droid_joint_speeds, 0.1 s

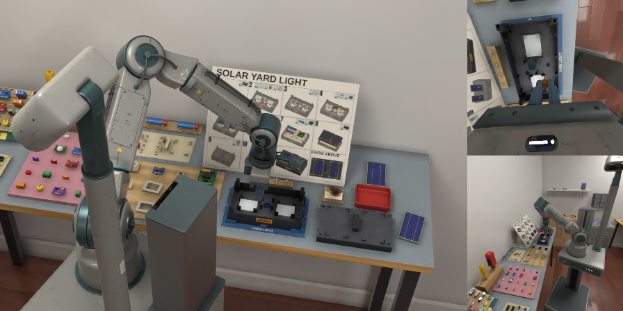R joints 68 52 -64 115 59 55 -2, -133 -412 89, 1 0 -100, -31 95 0, 11. Torso joints 550. Base. Camera -643 791 1453, 32 -65 -69, -88 -47 3

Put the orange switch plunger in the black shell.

[0.23, 0.19, 0.27, -0.04, 0.23, -0.18, -0.18, 0.93, -0.001, 0.000, 0.000, 0.00]
